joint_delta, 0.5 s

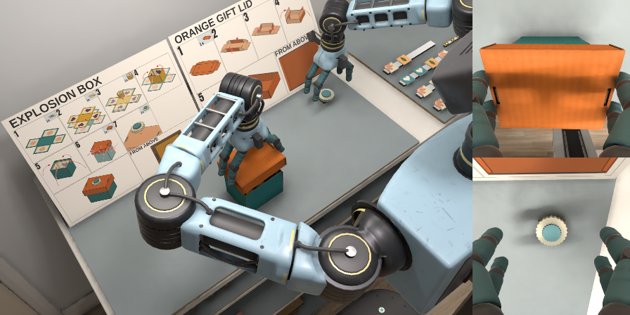R joints 95 32 -112 71 -79 73 -53, 572 -206 911, 0 0 -100, 0 -100 0, 102, tips 19 -59 132, 19 59 132, -19 59 132, -19 -60 132. L joints 99 43 -101 106 -83 83 -27, 450 140 977, -3 -3 -100, 2 -100 3, 112, tips 19 71 128, 19 -71 129, -19 -70 128, -19 72 128. Torso joints 714. Base. Camera -110 489 1870, 53 -29 -80, -57 -82 -8

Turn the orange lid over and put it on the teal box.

R500500500500500500500479t500511499i500489499m500489499r500511499 L467503505456533487451499t500494503i500509504m500507503r500495502 B500500500
